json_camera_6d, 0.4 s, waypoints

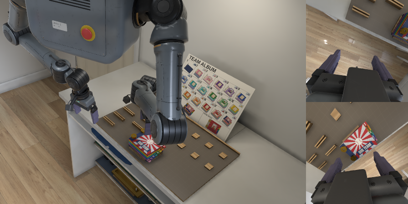R -33 98 1359, -8 79 61, 20 61 -77, 94. L -291 58 1359, 1 70 71, 83 40 -40, 94. Base. Camera 1053, 8 -79 -60
{"right": {"position": [-0.033, 0.098, 1.359], "rotation": [0.976, -0.062, 0.209, 0.202, 0.609, -0.767], "gripper": 0.094}, "left": {"position": [-0.291, 0.058, 1.359], "rotation": [0.565, -0.592, 0.575, 0.825, 0.396, -0.402], "gripper": 0.094}, "base": [0.000, 0.000, 0.000]}

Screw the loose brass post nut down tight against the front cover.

{"right": {"position": [-0.029, 0.095, 1.314], "rotation": [0.787, -0.323, 0.525, 0.611, 0.521, -0.595], "gripper": 0.094}, "left": {"position": [-0.291, 0.058, 1.358], "rotation": [0.565, -0.592, 0.575, 0.825, 0.397, -0.402], "gripper": 0.094}, "base": [0.000, 0.000, 0.000]}
